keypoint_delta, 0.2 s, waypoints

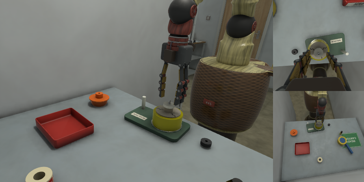R 137 258 620, 0 100 0, -70 0 72, 62. Base. Camera 396, 2 37 93, 100 -6 0

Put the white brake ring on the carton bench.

R500515500495501504503501495 B500500500
